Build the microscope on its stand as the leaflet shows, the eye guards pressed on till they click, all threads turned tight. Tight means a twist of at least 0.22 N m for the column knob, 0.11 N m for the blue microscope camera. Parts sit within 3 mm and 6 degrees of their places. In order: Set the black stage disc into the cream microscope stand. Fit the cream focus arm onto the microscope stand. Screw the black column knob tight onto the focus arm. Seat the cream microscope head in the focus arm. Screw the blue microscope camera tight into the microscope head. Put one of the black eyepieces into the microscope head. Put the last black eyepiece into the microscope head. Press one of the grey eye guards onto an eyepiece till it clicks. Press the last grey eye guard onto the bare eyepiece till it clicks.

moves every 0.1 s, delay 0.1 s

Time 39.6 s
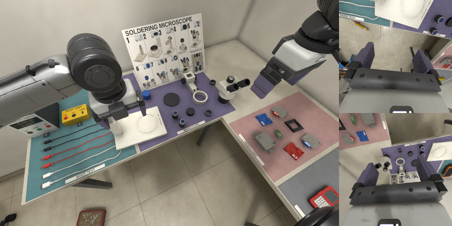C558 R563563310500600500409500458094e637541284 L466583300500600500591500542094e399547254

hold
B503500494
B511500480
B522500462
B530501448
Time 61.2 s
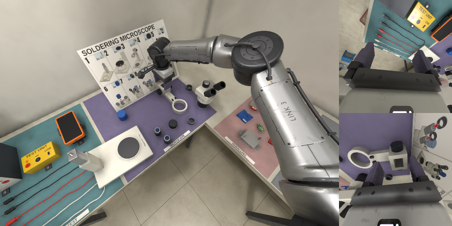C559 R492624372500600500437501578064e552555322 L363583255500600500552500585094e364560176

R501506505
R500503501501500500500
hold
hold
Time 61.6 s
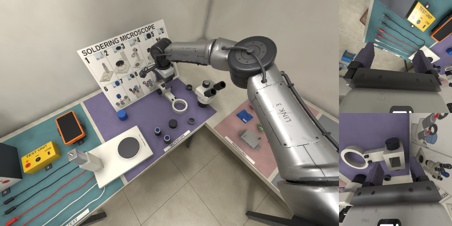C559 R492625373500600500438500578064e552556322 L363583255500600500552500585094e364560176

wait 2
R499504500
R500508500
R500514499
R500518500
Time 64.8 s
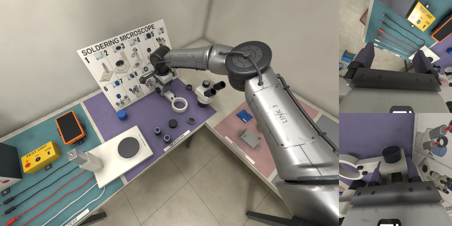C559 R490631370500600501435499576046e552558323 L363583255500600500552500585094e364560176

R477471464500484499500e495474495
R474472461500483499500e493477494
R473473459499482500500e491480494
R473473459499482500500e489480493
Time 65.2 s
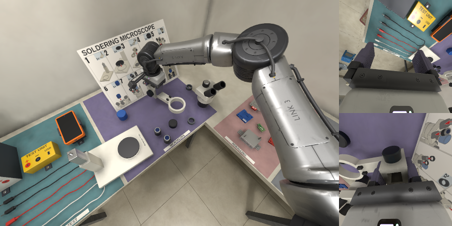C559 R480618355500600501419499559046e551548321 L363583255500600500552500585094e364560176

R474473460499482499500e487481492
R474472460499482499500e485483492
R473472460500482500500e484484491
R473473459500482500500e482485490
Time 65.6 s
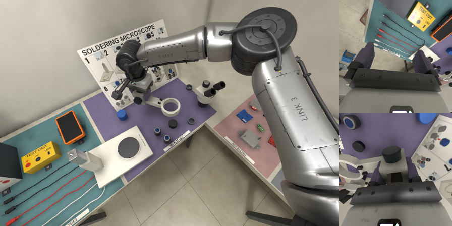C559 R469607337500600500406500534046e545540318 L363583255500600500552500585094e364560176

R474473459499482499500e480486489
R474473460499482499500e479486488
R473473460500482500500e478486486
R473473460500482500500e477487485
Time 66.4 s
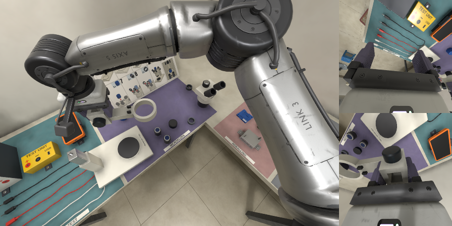C559 R445585301499600500402499479046e527528306 L363583255500600500552500585094e364560177

R472491457500483500500e470499480
R473496459500484500500e471501480
R479501467500487500500e475503483
R484504475500490500500e481505488
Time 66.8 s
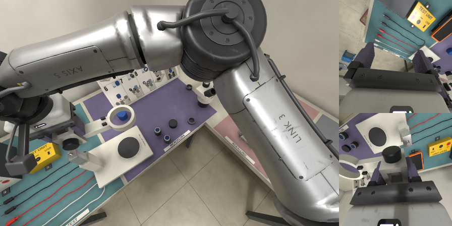C559 R432580281500600500412500452046e511528296 L363583255500600500552500585094e364560176

R491505486500494500500e489504493
R496504495
R499502500
hold
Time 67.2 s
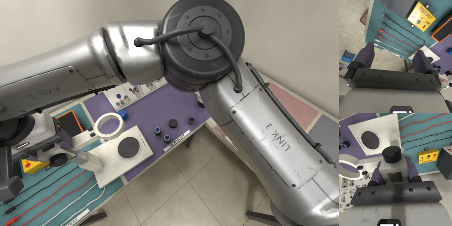C559 R429583275499600500416499445046e508529294 L363583255500600500552500585094e364560177

R500498500501500499500
hold
hold
hold
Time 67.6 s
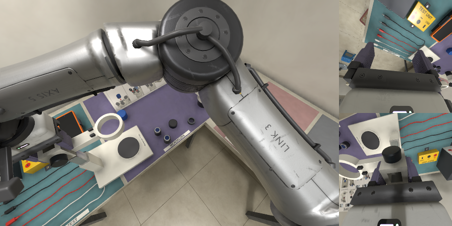C559 R428583275500600500416500445046e508529294 L363583255500600500552500585094e364560176

hold
hold
R500499501
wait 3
R501499499
R501500499
R501501500
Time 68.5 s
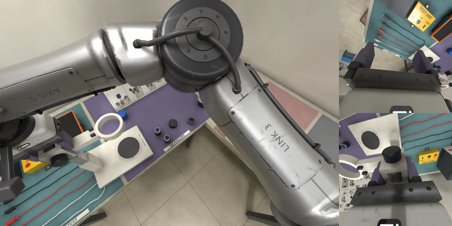C559 R429583275500600500416500446046e508529294 L363583255500600500552500585094e364560176

R500503500
R500506500
R500508500
R500509501
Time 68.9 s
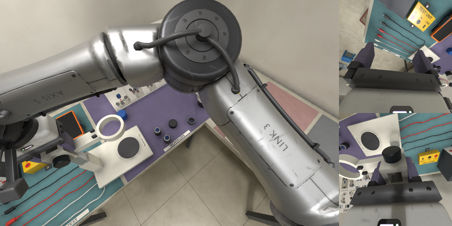C559 R429586275500600500416500446046e508530295 L363583255500600500552500585094e364560176

R500510501
R500508500
R500505500
R500502500
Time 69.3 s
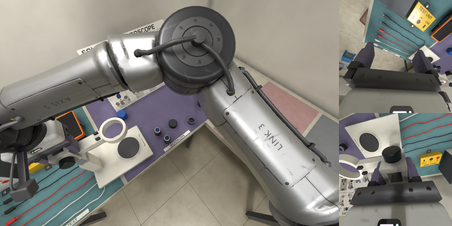C559 R429590275500600500416500445046e507533295 L363583255500600500552500585094e364560176

R500500500
R500499500
hold
hold
R500501500
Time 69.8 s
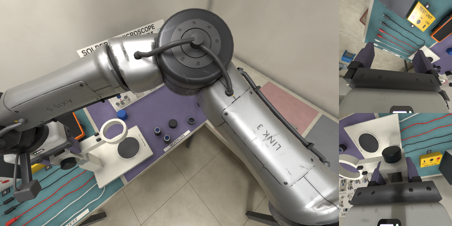C559 R429591275500600500416500445046e507533296 L363583255500600500552500585094e364560176

R500505500
R500512500
R500517500
R500520500
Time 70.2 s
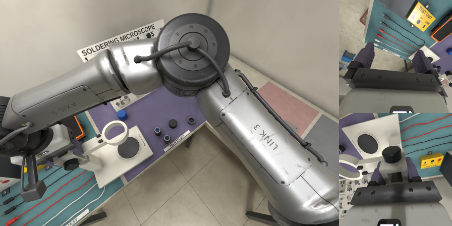C559 R429597275500600500416500445046e506536296 L363583255500600500552500585094e364560176

R500519500
R500515500
R500510500e498503500
R500505500e499500499
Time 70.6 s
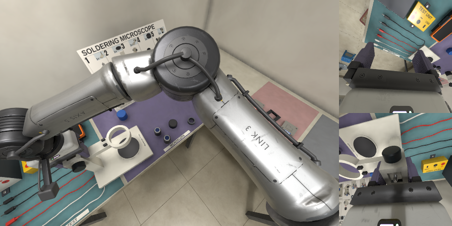C559 R429604275500600500416500445046e506539297 L363583255500600500552500585094e364560176

R500502500
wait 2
R500500500
R500500500500500500516
hold
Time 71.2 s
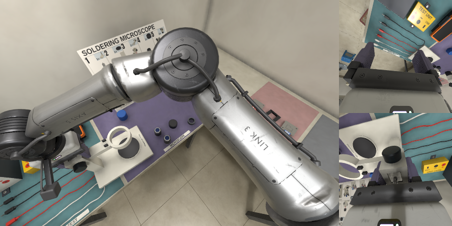C559 R429604275500600500416500445046e505539297 L363583255500600500552500585094e364560176

hold
hold
hold
hold
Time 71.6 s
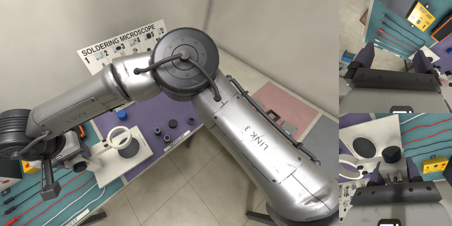C559 R429604275500600500416500445054e505539297 L363583255500600500552500585094e364560176

hold
R500496500
R500491500
R500483500
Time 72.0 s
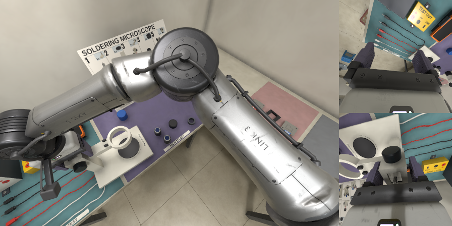C559 R429604275500600500416500445062e505539297 L363583255500600500552500585094e364560176

R500476501
R503472503
R507472505500500500497
R517477511500499500497e518483506
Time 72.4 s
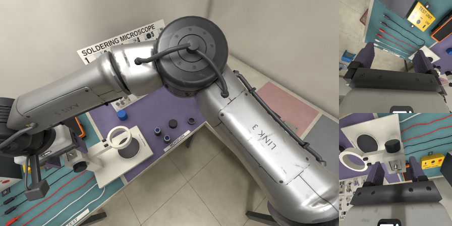C559 R429594276500600500416500445062e507535297 L363583255500600500552500585094e364560176

R527484517500499500497
R537492523
R544498528500499499500
R547500530500498499500
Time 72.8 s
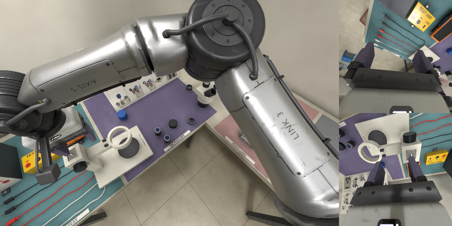C559 R440587283499600500417499445059e519529302 L363583255500600500552500585094e364560176

R546501530e547498520
R544506529500499500500e546500517
R543511528500499499500e544505516
R540520526500498499500e540511515
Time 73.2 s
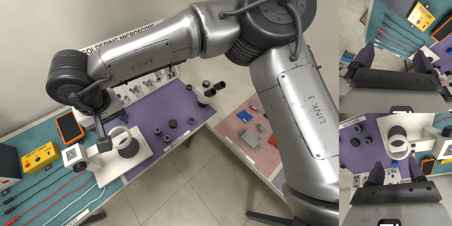C559 R463588297499600500418500443059e544529313 L363583255500600500552500585094e364560176

R538528524e536515514
R536533522500499500500e534517512
R535536522500499500500
R534537522500499499500
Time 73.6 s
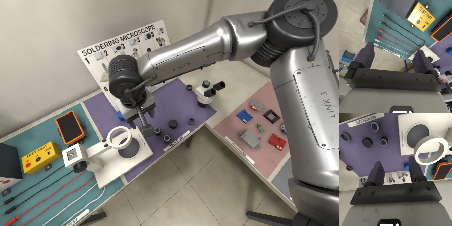C559 R477599306500600500419500441059e556535317 L363583255500600500552500585094e364560176

R534537522500498499500
R534537522
R533537521500499500500e528518503
R529535518500499500500
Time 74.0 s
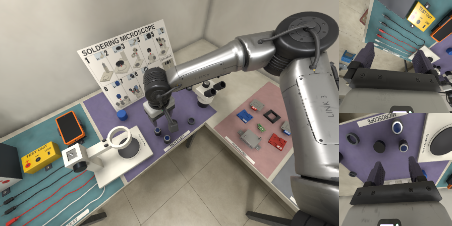C559 R493616316500600500421500439059e570545321 L363583255500600500552500585094e364560176

R523532514
R514528509
R507523505
R502515502
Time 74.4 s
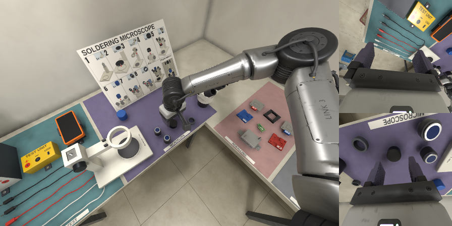C559 R503630322500600500421500438059e578552322 L363583255500600500552500585094e364560176

R500508501
R499503501
R500501500
hold
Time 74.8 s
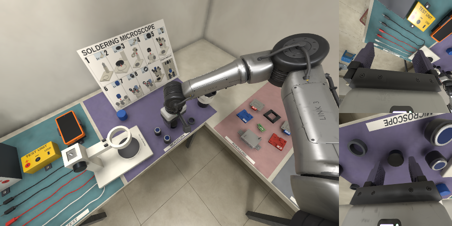C559 R503634323500600500421500439059e578555322 L363582255500600500552500585094e364560176

hold
hold
R500502500
R500505500
R500510500
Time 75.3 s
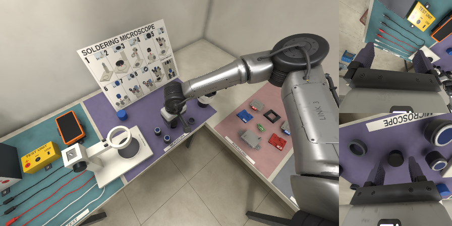C559 R503634323500600500421500439059e578555322 L363582255500600500552500585094e364560176

R500513500
R500513500500499500500
R500511500500499500460
R500508499500500500460
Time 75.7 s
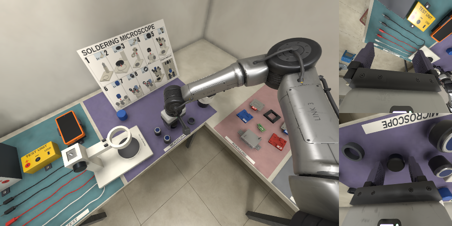C559 R503640323500600500422500438059e577558323 L363582255500600500552500585094e364560176

R500504500500500500460
hold
hold
R500500500500500500460
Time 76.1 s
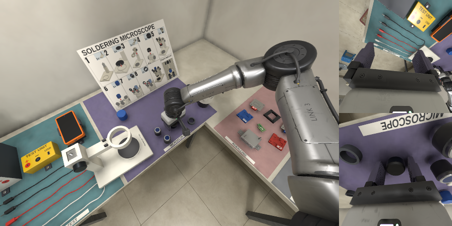C559 R503642323500600500422500438051e576559323 L363582255500600500552500585094e364560176

R500500500500500500460
R500500500500500500490
R500500500500500500490
R500500500500500500490
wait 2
R500496500
R499491499
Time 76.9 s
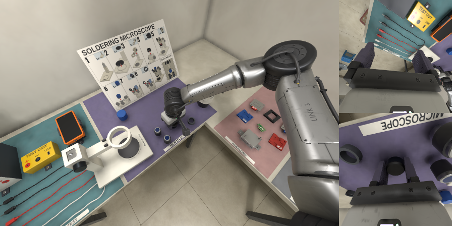C559 R503642323500600500422500438040e576559323 L363582255500600500552500585094e364560176

R496481498500499500500e499488499
R493471496500497500500e498481498
R487462492500495500500e495477497
R483456489500493500500e491476496
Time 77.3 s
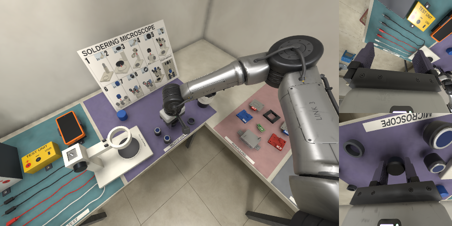C559 R501632321500600500424500435040e575552322 L363583255500600500552500585094e364560176

R480452487500491500500e490475496
R478451486500491500500e486474495
R478451487500491500500e485474494
R478451486499490500500e484476493
